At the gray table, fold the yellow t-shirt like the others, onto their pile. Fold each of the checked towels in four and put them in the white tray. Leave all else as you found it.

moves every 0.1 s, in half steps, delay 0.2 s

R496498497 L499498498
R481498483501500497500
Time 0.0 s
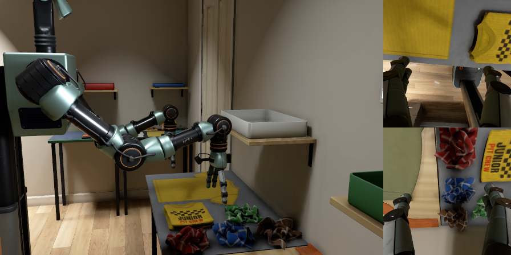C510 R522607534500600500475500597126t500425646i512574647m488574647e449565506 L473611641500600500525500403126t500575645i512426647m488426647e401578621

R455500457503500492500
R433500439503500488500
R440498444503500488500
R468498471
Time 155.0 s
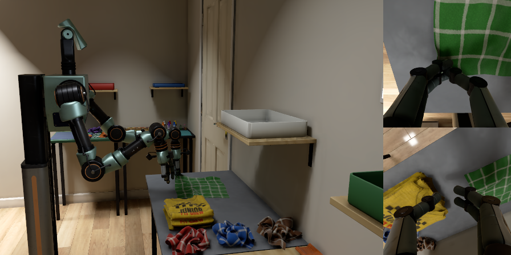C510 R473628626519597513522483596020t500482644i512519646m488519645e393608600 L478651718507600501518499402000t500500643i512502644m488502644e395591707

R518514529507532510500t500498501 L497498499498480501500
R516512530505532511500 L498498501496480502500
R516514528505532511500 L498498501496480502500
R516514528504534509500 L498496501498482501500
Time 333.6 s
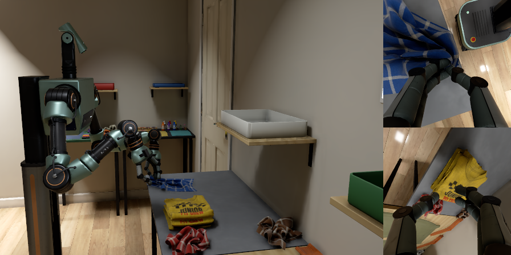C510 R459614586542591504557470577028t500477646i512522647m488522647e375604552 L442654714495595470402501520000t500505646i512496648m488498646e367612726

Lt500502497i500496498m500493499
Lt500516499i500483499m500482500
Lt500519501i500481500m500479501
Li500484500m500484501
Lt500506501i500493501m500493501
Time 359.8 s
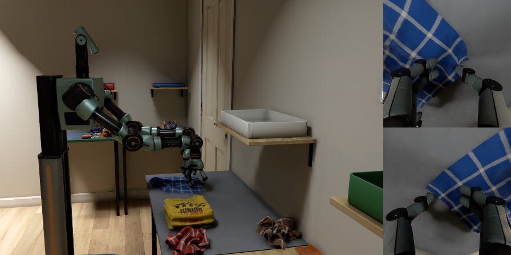C510 R505652676504600507416499554047t500467645i512531647m488531647e426586650 L498652719505600493577500564034t500526645i512474647m488476647e415588729

R500502496500502500500i500499500
R498502496t500501500 L497500499
R501500497499502503500t500501500
R499500498t500502501i500499500 L496500500
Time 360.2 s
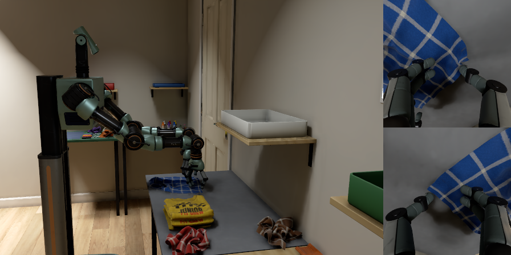C510 R506653675502600506416498555047t500467645i512531647m488531647e428585650 L498652719506600493577500564043t500531645i512471647m488471647e415588729

R501500497 L498500501
Rt500501500 L497502499
R499498498500502500500
L496498500
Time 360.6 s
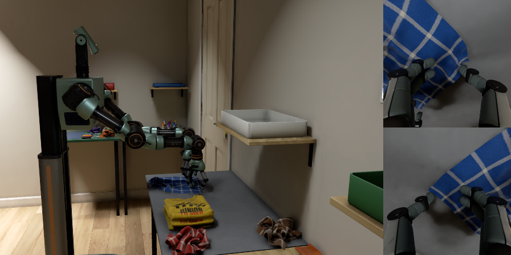C510 R506654674501600506417498556045t500469646i512531647m488531647e430583649 L498653719506600493577500564043t500531645i512470647m488471647e415588729

R497496499500500500500
hold
hold
hold
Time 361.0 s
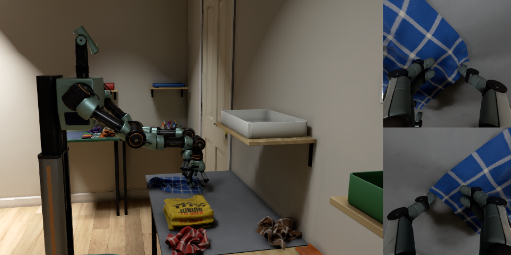C510 R506654674501600506417497556044t500469645i512530647m488531647e430582649 L498653719506600493577500564043t500531645i512470647m488471647e415588729

hold
R496498500
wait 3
R493498499498500501500 L496502502502500504500
R493502499 L495508504503498505500
R493506499498500501500 L495510504503498505500
R496508500 L495510504502498504500
R496508500 L496508502
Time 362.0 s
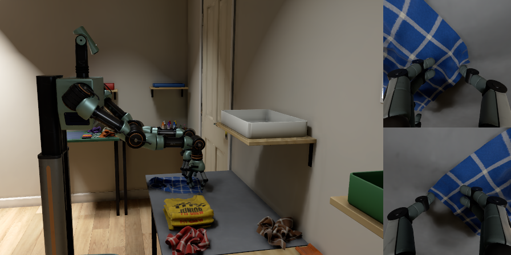C510 R506654674500600505417497556044t500469645i512530647m488531647e430583649 L498654719504600494577501564043t500531645i512470647m488471647e416587730

R497506499 L497506499
R496506500 L497504499
R497502499 L497502499
R497500499 L496502502
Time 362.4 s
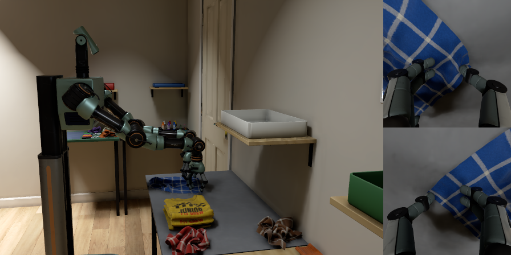C510 R506656674500600504417497556044t500469645i512530647m488531647e430582649 L498656720502600495576502565043t500531645i512470647m488471647e418586730

hold
hold
L497496499
hold
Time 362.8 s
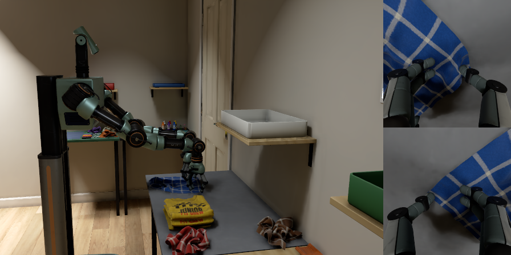C510 R506657674500600504417498556044t500469645i512530647m488531647e431582649 L497657720502600495576502565043t500531645i512470647m488471647e418586731

hold
R496498500 L497500499
R496502500 L497502499
R496504500 L497504499
R496504500 L497506499
L497508499
Lt500501501
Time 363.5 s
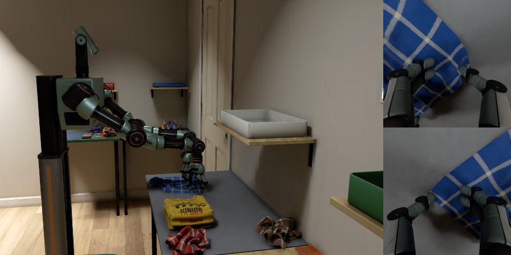C510 R506657674500600504417498556044t500469645i512530647m488531647e431581649 L498657720502600495576502565043t500531645i512471647m488471647e418586731

R497506499 L496508500i500499500
hold
Lt500502501
hold
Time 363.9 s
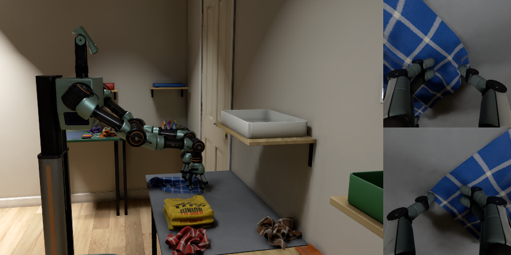C510 R506657674501600504417498556044t500469645i512530647m488531647e431581649 L498657720502600495576501565043t500530645i512470646m488471647e418585731

Rt500499501
Rt500504501i500495500m500494500 Lt500496500i500504500m500505500
Lt500495500
Rt500505500i500495500m500494500 Li500504500m500505500
Rt500506500i500495500m500494500 Lt500495500i500504500m500505500
Ri500495500m500494500 Lt500495500i500504500m500505500
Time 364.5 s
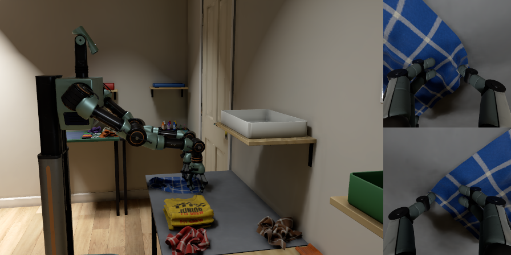C510 R506657674501600504417498556039t500471646i512527647m488527647e431580649 L498657720503600495576501565038t500528645i512472646m488474647e418585731

R491504500t500505500i500495500m500494500 L493506499i500504500m500505500
R491506500t500505500i500495500m500494500 Lt500496500i500504500m500505500
Rt500505500i500495500m500494500 L493508499t500496501i500504501m500505500
Rt500505500i500495500m500494500 Lt500496501i500504501m500505500
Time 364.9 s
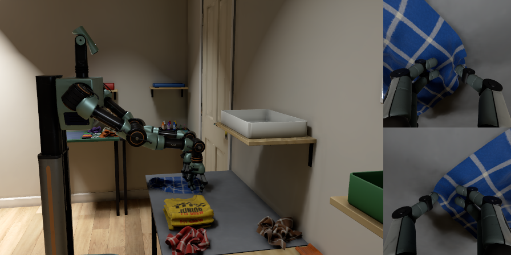C510 R506657674501600504417498556028t500476646i512522647m488520647e431581649 L498658720503600495576501565029t500523645i512476646m488479647e418585731

Rt500505500i500494500m500493499 Lt500496500i500504500m500505500
Rt500505500i500494500m500493499 Lt500494500i500505500m500505500
Rt500505500i500494500m500494500 L494508501499500503500i500505500m500505500
Rt500504500i500494500m500495500 Lt500495500i500505500m500505500
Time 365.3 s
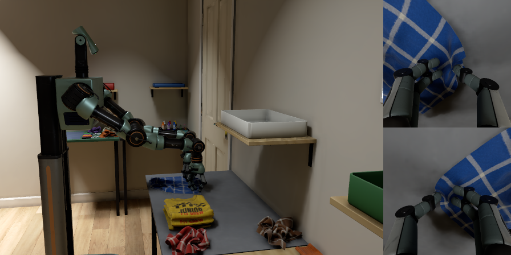C510 R506657674501600504417498556016t500482645i512517647m488513647e431581649 L498657720503600495576501565020t500519646i512479647m488485647e418585731

Rt500504500i500494500m500495500 Lt500495500i500505500m500506500
R496506497t500504500i500499499m500494499 Lt500495500i500506500m500506500
Rt500505500m500494500 Lt500495500m500506500
Rt500505500m500495500 Lt500496500i500503499m500506499
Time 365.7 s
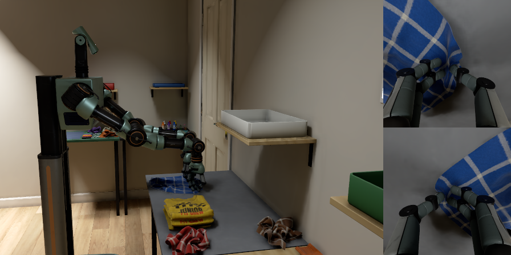C510 R505657675500600504417498556006t500487645i512514647m488507647e431581649 L498657719502600495576502565009t500513645i512483647m488491647e419585731

Rt500504500 Lt500496500i500499500m500506499
Rt500505500 Lt500495500i500499500
Rt500505498i500497499m500494497 Lt500495498i500505499m500506497
Rt500514493i500489496m500486493 Lt500486492i500513495m500514493
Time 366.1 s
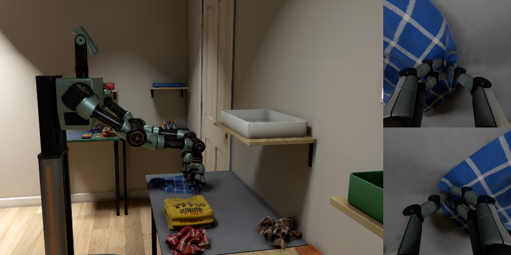C510 R506657674500600504417498556000t500491646i512514646m488503648e431581649 L498657720502600495576502565001t500508645i512485646m488495648e419585731

Rt500522487i500482493m500479489 Lt500478487i500520492m500521489
Rt500523486i500484493m500477488 L494508501t500476486i500518492m500523488
hold
hold
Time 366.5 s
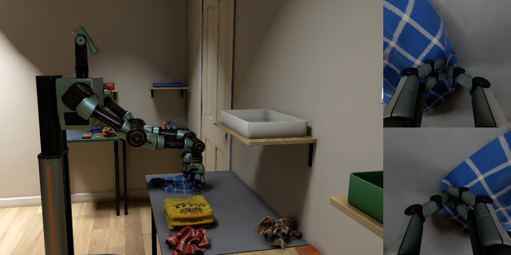C510 R506657674500600505417498556000t500496644i512508644m488502647e431581649 L498658720502600495576502565000t500507645i512490645m488495647e419585731

R496506497
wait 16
R496498497 L494502501
R496490497 L494492501
R497480499t500518489i500485493m500483490 L495482503t500477486
R496470500500498500500 L496470502
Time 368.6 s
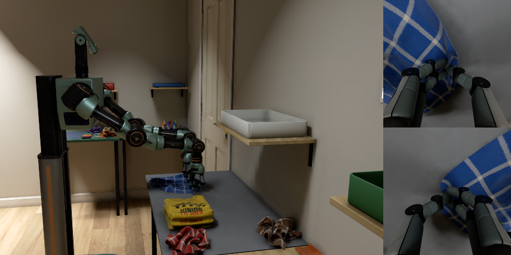C510 R505657674500600505417498556000t500498643i512508645m488498646e431581649 L498657720502600494576502565000t500506645i512491645m488495647e418585731

R491460500501494502500 L494460501499492503500
R491456500503492501500 L492456502499486503500
R494468501503494501500 L495470503
L496488502501496502500
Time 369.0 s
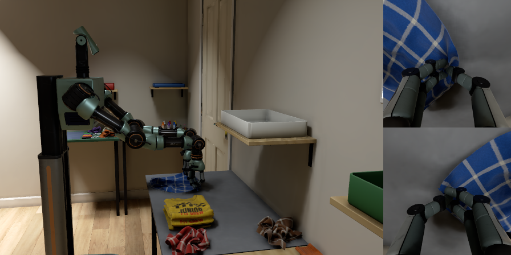C510 R505652674499600505416497555000t500502641i512504643m488495644e429583650 L497653720501600494575503566000t500506645i512492645m488496647e417586730

R497496499
hold
hold
hold
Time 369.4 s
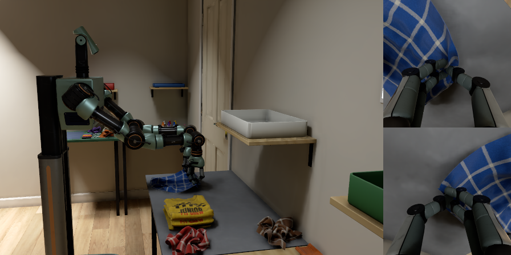C510 R505649675499600506415496552000t500502641i512504643m488495644e428584650 L497649720500600494572504570000t500506645i512492645m488496647e417586730

hold
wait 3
R497494499 L498492501
R499472503 L499470503499498498500
R500450504498502501500 L503446505
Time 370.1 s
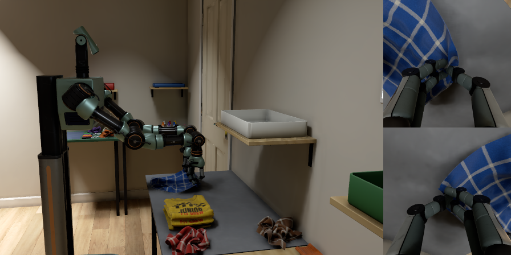C510 R505648674499600506415496552000t500502641i512504643m488495644e428584650 L497649720500600494572504570000t500506645i512492645m488496647e417586730

R503436505497504499500 L505436506502496499500
R504434505 L508434507502496499500
R506436504500504500500 L510434506500496500500
R506436504500504500500 L510434506500496500500
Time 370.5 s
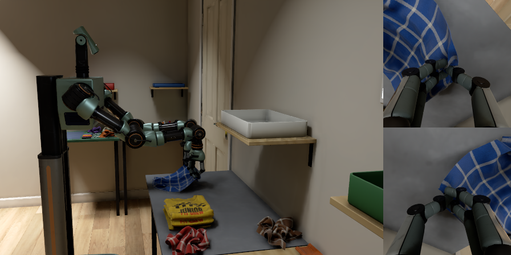C510 R505639675499600505416497554000t500502641i512504643m488495644e429583651 L498639721501600495570503571000t500506645i512492645m488496647e418586729

R508436503500504500500 L511434508500496500500
R510432502500504500500 L510434506500496500500
R511436504500504500500 L512434507500496500500
R512436503500504500500 L514436507500496500500
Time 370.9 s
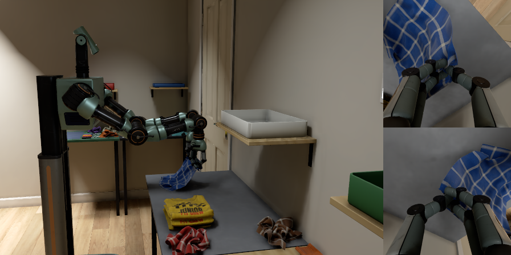C510 R508625676499600505417496556000t500502641i512504643m488495644e431579652 L501625723501600495568503573000t500506645i512492645m488495647e421582730

R512436503498504501500 L514438507501496502500
R514434502500504500500 L514434507
R512436503500504500500 L512436507500496500500
R512434501 L512434507
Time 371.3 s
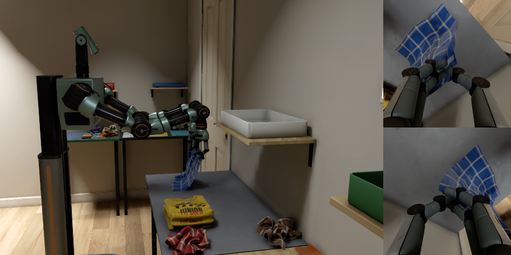C510 R511612677499600505419497559000t500502641i512503643m488495644e436572653 L504612724501600495566503575000t500506645i512492645m488495647e426575731

R512434501500502500500 L512434506
R512436501499504498500 L513434505499498498500
R512436501 L512436506501496497500
R510434502501502497500 L512434506
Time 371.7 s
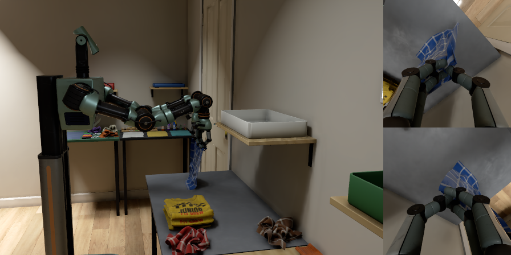C510 R514599678499600505420496560000t500502641i512503643m488495644e440563653 L508599725501600495565503576000t500506645i512492645m488495647e430566733

R512434501501502497500 L513434505501498497500
R512434501501502497500 L513434505
R511434499501502497500 L512434506501496497500
R509440500501502497500 L509438505
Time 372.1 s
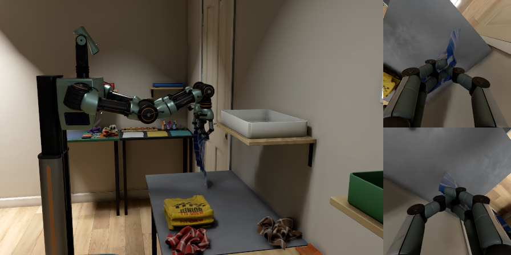C510 R517586679501600505421498561000t500502641i512503643m488495644e443554653 L511586726503600495564502577000t500506645i512492645m488495647e434557734

R504462498499502498500 L505462502
L501484502499500498500
R498498496
hold
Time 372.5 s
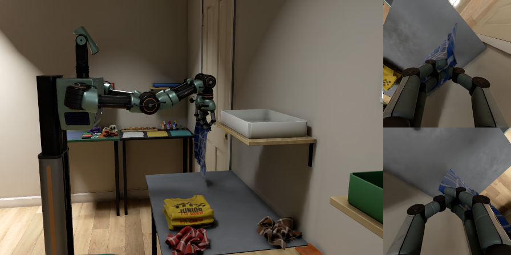C510 R519576679502600505422498562000t500502641i512503643m488495644e445543652 L514576726504600495563501578000t500506645i512492645m488495647e437546735

R496500497
hold
hold
hold
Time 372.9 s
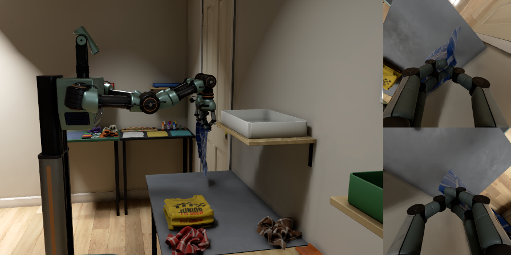C510 R519576679502600505422498562000t500502641i512503643m488495645e446542652 L514576726504600495563501578000t500506645i512492645m488495647e437546735

hold
hold
hold
hold
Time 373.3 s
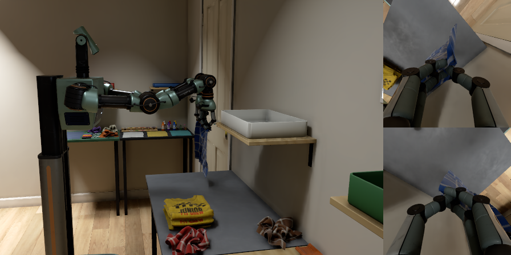C510 R519576679502600505422498562000t500502641i512503643m488495645e445542652 L514576726505600495563501578000t500506645i512492645m488495647e437546735

hold
hold
hold
hold
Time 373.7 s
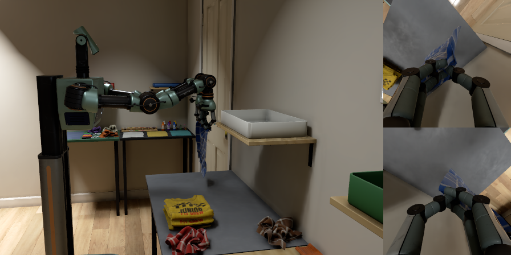C510 R519576679502600505422498562000t500502641i512503643m488495645e445542652 L514576726504600495563501578000t500506645i512492645m488495647e437546735

hold
hold
hold
R498502496501500497500 L498502501
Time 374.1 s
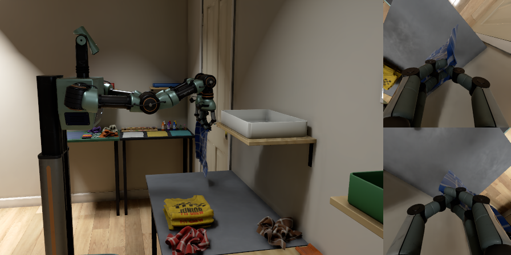C510 R519576679502600505422498562000t500502641i512503643m488495645e445542652 L514576726504600495563501578000t500506645i512492645m488495647e437546735

R513506498503500492500 L512508501499500494500
R528512502505502487500 L526514503498500487500
R535516503507502486500 L535518503499500483500
R536516505508500483500 L538518502499500483500
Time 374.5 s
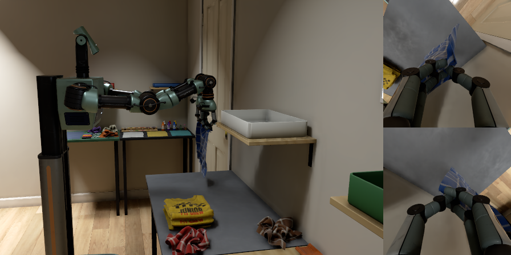C510 R522577679506600506422500562000t500502641i512503643m488495644e445543652 L516577726507600494563500578000t500506645i512492645m488495647e437546735

R536514505508500483500 L538518502499500483500
R536516505508502483500 L537516503499500483500
R533514504508502483500 L536514501497500484500
R531514505508500483500 L533514500497500484500
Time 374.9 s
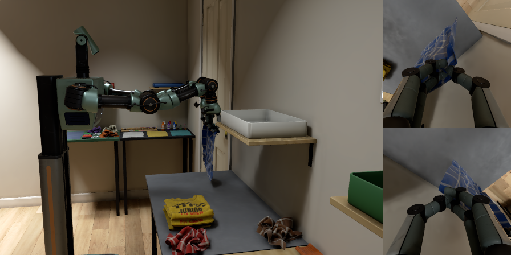C510 R530580681516598511422506563000t500502641i512503643m488495644e446542651 L525580727518598493563494578000t500506645i512492645m488496647e437545736

R519508502 L518508500498500487500
L504502500
hold
hold
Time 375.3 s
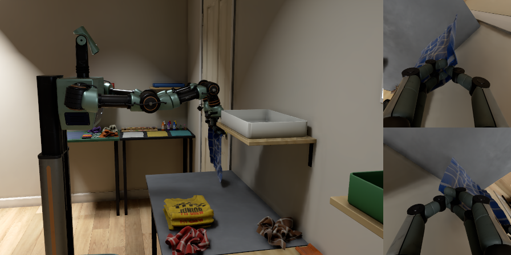C510 R537583682525596515423510563000t500502641i512503643m488495644e446541650 L531583727527596491562489578000t500506645i512492645m488496647e437543737

hold
hold
L491500500
R490500498
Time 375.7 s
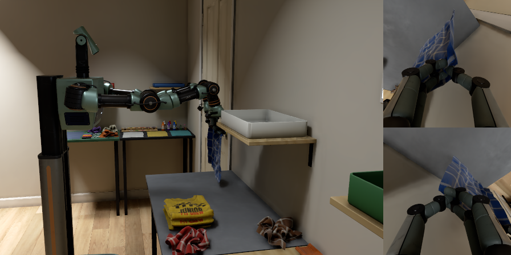C510 R537583682525596515423510563000t500502641i512503643m488495644e446541650 L532583727527596491562489578000t500506645i512492645m488496647e437543737

hold
hold
R493496499
hold
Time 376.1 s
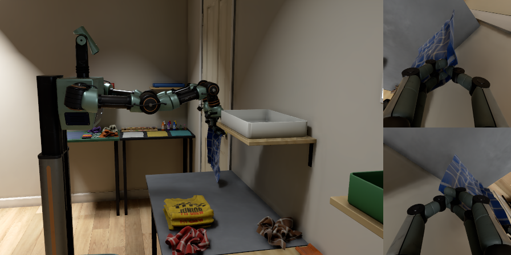C510 R536583682525596515423510563000t500502641i512503643m488495644e446542650 L531583727527596491562489578000t500506645i512492645m488496647e437545737

B499498502
B495492509
L493498499 B489481521
B482468533
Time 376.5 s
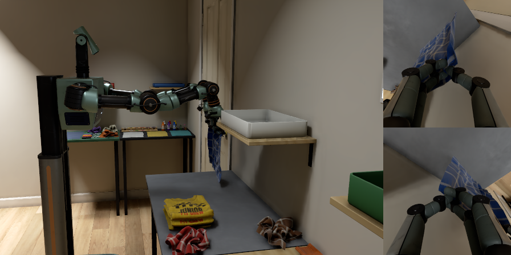C510 R536583682525596515423510563000t500502641i512503643m488495644e446542650 L531583727527596491562489578000t500506645i512492645m488496647e437545737

B476457544
B472449552
B470445556
B470443558
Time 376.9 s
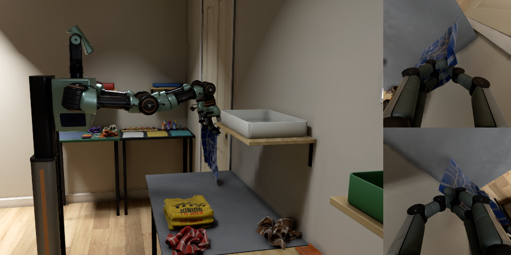C510 R529583687523596517417510555000t500502641i512503643m488495644e443543647 L519583732528596494553490584000t500506645i512492645m488496647e427545732

B470443559
B472447556
B475453549
B480462540
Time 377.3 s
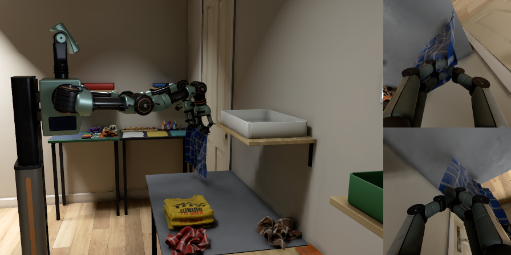C510 R516583692520596521409510540000t500502641i512502643m488495644e439542638 L499583734529596499538489592000t500506644i512492645m488496647e408545720

B485472529
B490483519
hold
hold
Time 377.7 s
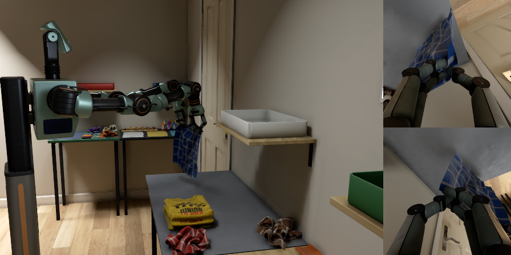C510 R508583694517596523405510530000t500502641i512502643m488495644e437542632 L487583734528596503528489595000t500506644i512492645m488496647e396545710

hold
hold
hold
hold
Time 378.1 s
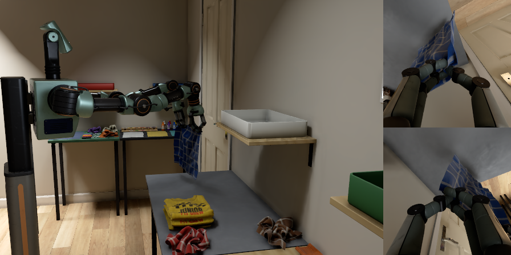C510 R508583696517596523405510529000t500502641i512502643m488495644e437542632 L486584736528596502528490596000t500506644i512492645m488496647e395545709

hold
hold
hold
hold
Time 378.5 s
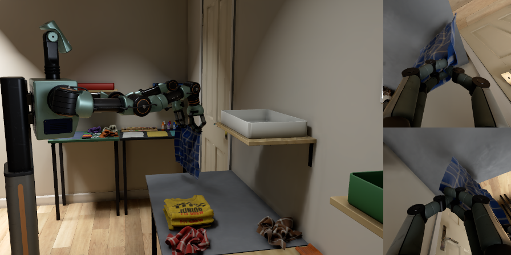C510 R508583695517596523405510529000t500502641i512502643m488495644e437542632 L486583734528596503528489595000t500506644i512492645m488496647e395545709

hold
hold
hold
hold
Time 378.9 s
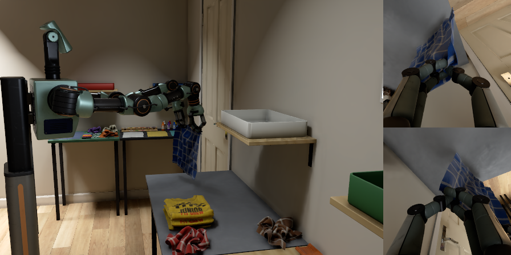C510 R508583695517596523405510529000t500502641i512502643m488495644e437542632 L486583735528596502528489596000t500506644i512492645m488496647e395545709

hold
hold
hold
hold
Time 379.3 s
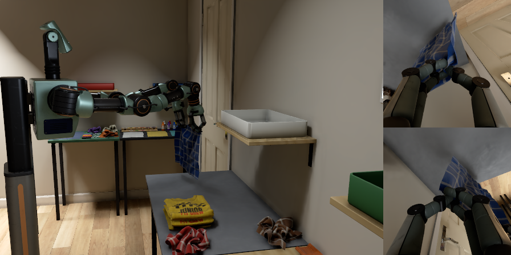C510 R508583695517596523405510529000t500502641i512502643m488495644e437542632 L486583735528596502528489596000t500506644i512492645m488496647e395545709

hold
hold
hold
hold
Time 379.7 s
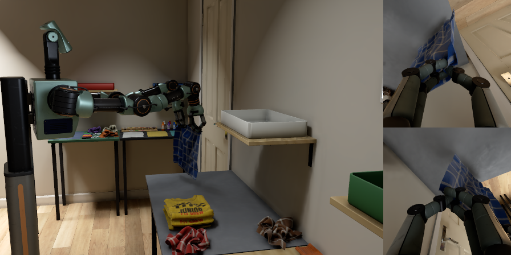C510 R508583695517596523405510529000t500502641i512502643m488495644e437542632 L486583735528596502528489596000t500506644i512492645m488496647e395545709

hold
hold
hold
hold
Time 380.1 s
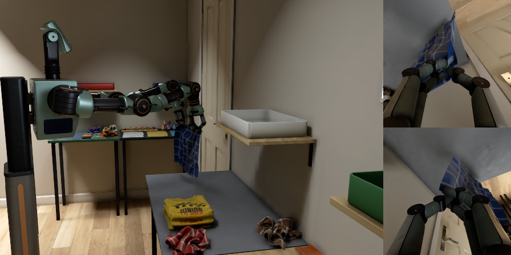C510 R508583695517596523405510529000t500502641i512502643m488495644e437542632 L486583735528596502528489596000t500506644i512492645m488496647e395545709

R497518495 L500518496
R500538491 L503538492500502500500
R494548487496500502500 L497544488499502503500
R484544485495502504500 L486540484498502505500
